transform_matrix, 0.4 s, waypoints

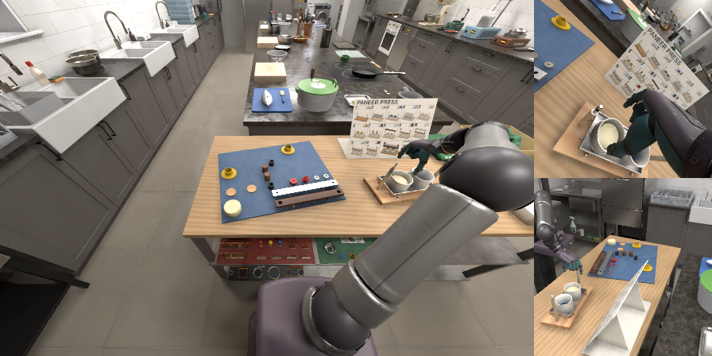R 536 -409 1023, 1 0 -100, 99 14 1, 55, tips 15 -1 125, 15 94 126, 6 44 74, -10 40 66, -21 39 59. Base. Head 0 48. Camera 21 151 1511, 67 0 -74, 0 -100 0
matrix: -0.141 0.990 0.006 0.536 0.990 0.141 -0.001 -0.409 -0.002 0.006 -1.000 1.023; gripper: 0.055; thumb: 0.015 -0.001 0.125; index: 0.015 0.094 0.126; middle: 0.006 0.044 0.074; ring: -0.010 0.040 0.066; little: -0.021 0.039 0.059
base: 0.000 0.000 0.000
head: -0.002 0.836

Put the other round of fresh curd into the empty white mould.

matrix: -0.201 0.980 0.003 0.511 0.980 0.201 -0.003 -0.247 -0.004 0.003 -1.000 1.026; index: 0.015 0.094 0.125; middle: 0.006 0.044 0.073; ring: -0.010 0.040 0.065; little: -0.021 0.040 0.059
